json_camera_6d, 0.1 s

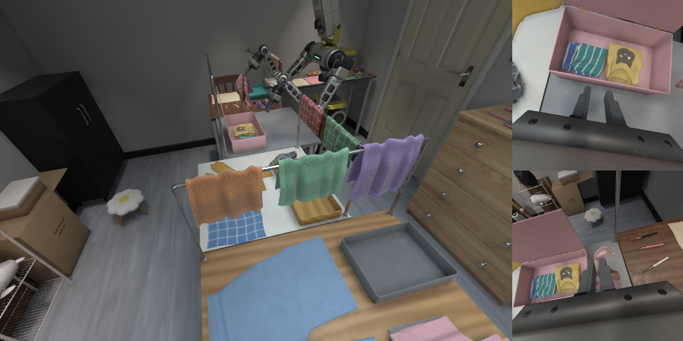R -86 -707 1564, -67 66 35, -20 -61 77, 8. L 73 -407 1420, -46 75 48, -20 -61 76, 26. Base. Camera 1583, -6 -77 -64
{"right": {"position": [-0.086, -0.707, 1.564], "rotation": [-0.718, -0.443, -0.537, -0.196, -0.611, 0.767], "gripper": 0.008}, "left": {"position": [0.073, -0.407, 1.420], "rotation": [-0.865, -0.257, -0.431, -0.198, -0.615, 0.764], "gripper": 0.026}, "base": [0.000, 0.000, 0.000]}

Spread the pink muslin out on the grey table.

{"right": {"position": [-0.086, -0.707, 1.564], "rotation": [-0.718, -0.443, -0.537, -0.196, -0.611, 0.767], "gripper": 0.006}, "left": {"position": [0.074, -0.407, 1.420], "rotation": [-0.863, -0.260, -0.433, -0.198, -0.614, 0.764], "gripper": 0.026}, "base": [-0.015, 0.000, 0.000]}
